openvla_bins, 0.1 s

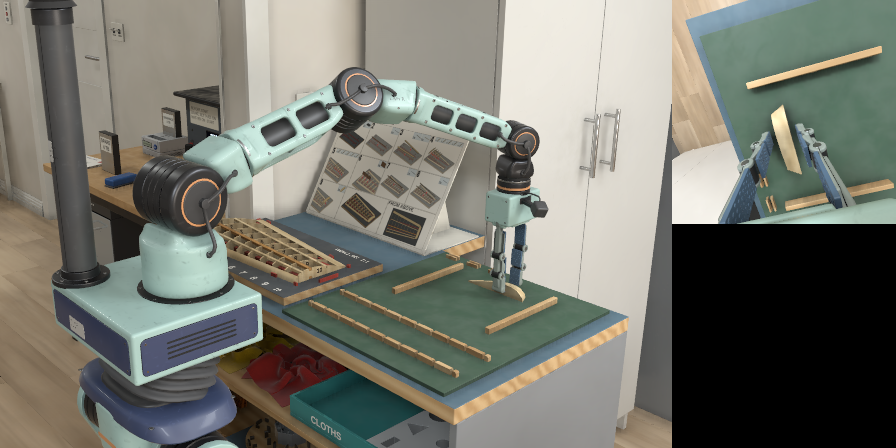R 342 107 1704, 1 95 32, -75 22 -62, 42. Base. Camera 701, -1 -95 -33

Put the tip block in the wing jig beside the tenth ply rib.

129 128 128 128 128 128 4 128 128 128
